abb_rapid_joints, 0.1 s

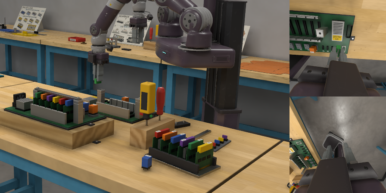R joints 72 -1 39 108 0 35 -23, 157 -478 1128, 0 0 -100, -75 -66 0, 40. L joints -45 56 12 75 -1 38 80, 403 -154 992, 0 1 -100, 57 -82 -1, 13. Torso joints 868. Base. Camera 624 1849 1415, -21 -95 -24, -98 21 4
T_ROB_R: MoveAbsJ [71.6,-1.5,38.7,108.1,0.3,34.7,-23.3], vmax, fine, tool0;
T_ROB_R: g_MoveTo 39.8;
T_ROB_L: MoveAbsJ [-45.1,55.7,11.9,74.7,-0.7,38.0,80.4], vmax, fine, tool0;
T_ROB_L: g_MoveTo 12.8;
Set_torso [868.1];
Set_base [0.0,0.0,0.0];

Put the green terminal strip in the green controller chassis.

T_ROB_L: MoveAbsJ [-50.0,65.2,9.6,65.1,-0.3,40.1,88.9], vmax, fine, tool0;
T_ROB_L: g_MoveTo 0.1;
